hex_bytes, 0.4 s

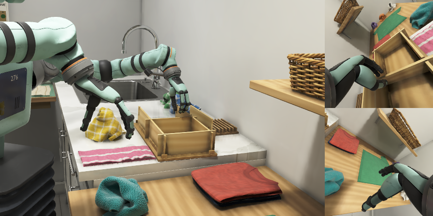R -106 240 682, 0 100 0, 97 0 -23, 81, tips 13 -10 103, 18 89 104, 3 90 105. L 68 336 1194, 2 100 -1, -62 2 78, 19, tips 13 -23 104, 18 -55 105, 3 -55 105. Base. Camera 443, 1 27 96, 100 -3 0

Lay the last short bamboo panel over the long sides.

8008008008008008000008008008008008008008008008006FF7FE7E87F2809511C43800800800800800800800800800800800800
